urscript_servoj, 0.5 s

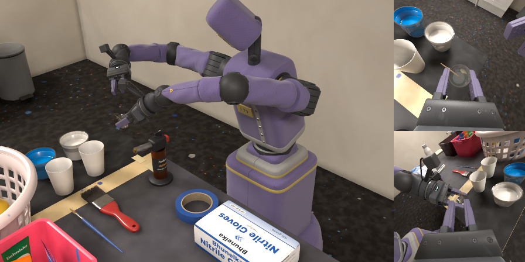R joints -40 81 75 100 144 -58 -44, 418 -298 179, 62 72 -30, 69 -69 -22, 17. L joints 133 -11 -114 77 81 -21 -131, 453 -240 105, 40 -72 -58, -87 -49 0, 35. Torso joints 71. Camera 1105 794 792, -58 -63 -52, -72 70 -4
servoj([-0.7064, 1.4140, 1.3069, 1.7471, 2.5150, -1.0099, -0.7645]) # right
rq_move(193) # right
servoj([2.3207, -0.1962, -1.9941, 1.3509, 1.4071, -0.3582, -2.2812]) # left
rq_move(123) # left
set_torso([0.071])

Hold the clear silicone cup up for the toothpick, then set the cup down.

servoj([-0.7065, 1.4146, 1.3062, 1.7468, 2.5161, -1.0088, -0.7652]) # right
servoj([2.2551, -0.2052, -2.0196, 1.3562, 1.2329, -0.3452, -2.1500]) # left
rq_move(129) # left
